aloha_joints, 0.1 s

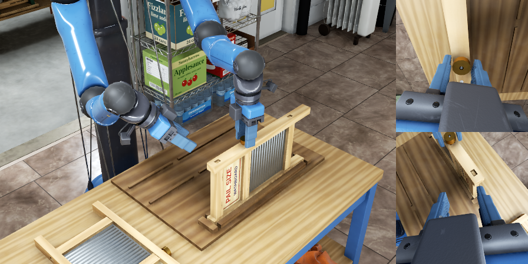R joints 15 39 89 50 -113 -60, 644 -202 294, 23 67 -70, 95 -32 0, 50. L joints -22 62 45 0 -107 -79, 686 -30 245, 0 0 -100, -98 19 0, 37. Torso joints 645. Base. Camera 1513 -850 1055, -65 51 -56, 63 78 -1
[-0.386, 1.085, 0.779, 0.000, -1.860, -1.379, 0.39, 0.260, 0.673, 1.548, 0.880, -1.968, -1.040, 0.53, 0.645, 0.000, 0.000, 0.000]

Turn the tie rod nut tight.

[-0.386, 1.088, 0.770, -0.002, -1.856, -0.920, 0.39, 0.260, 0.673, 1.548, 0.881, -1.968, -1.040, 0.53, 0.645, 0.000, 0.000, 0.000]
